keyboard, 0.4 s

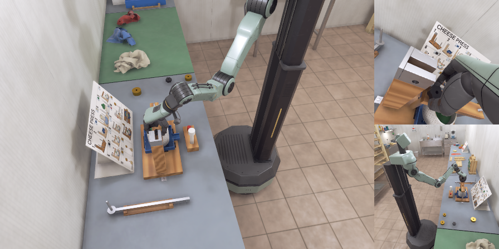R -162 910 747, -1 100 0, -100 -1 9, 18, tips 17 30 148, 21 79 150, 8 55 76, -13 52 68. Base. Camera 1969, -2 75 66, 100 3 0

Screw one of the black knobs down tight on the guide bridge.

> thumb -14 -29 8 index -4 27 9
